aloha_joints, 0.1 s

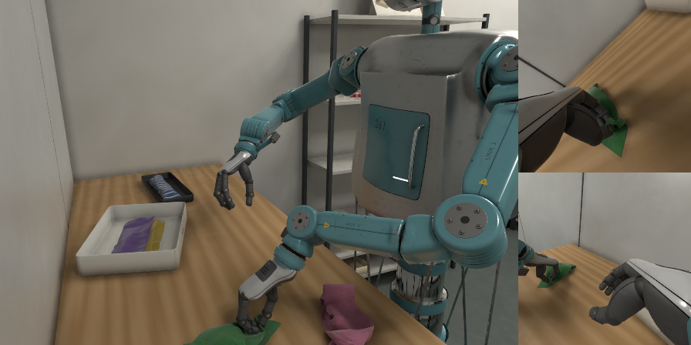R joints 36 64 -54 119 51 -35 53, 441 -180 173, -1 51 -86, 98 17 9, 36, tips 15 21 124, 21 72 125, 4 72 125. L joints 44 20 -72 85 8 -69 73, 498 84 15, 0 0 -100, -100 -7 0, 3, tips 16 -41 122, 21 -58 124, 4 -60 124. Torso joints 367. Base. Camera 746 718 532, -36 -89 -29, -93 38 -2
[0.763, 0.354, -1.262, 1.490, 0.135, -1.209, 1.281, 0.04, 0.016, -0.041, 0.122, 0.021, -0.058, 0.124, 0.004, -0.060, 0.124, 0.623, 1.111, -0.936, 2.081, 0.885, -0.612, 0.931, 0.37, 0.015, 0.021, 0.124, 0.021, 0.072, 0.125, 0.004, 0.072, 0.125, 0.367, 0.000, 0.000, 0.000]

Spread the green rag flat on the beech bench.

[0.760, 0.356, -1.263, 1.495, 0.134, -1.212, 1.282, 0.00, 0.016, -0.044, 0.121, 0.021, -0.054, 0.124, 0.004, -0.059, 0.124, 0.623, 1.111, -0.936, 2.081, 0.886, -0.613, 0.931, 0.38, 0.016, 0.021, 0.124, 0.021, 0.071, 0.125, 0.004, 0.071, 0.125, 0.367, 0.000, 0.000, 0.000]
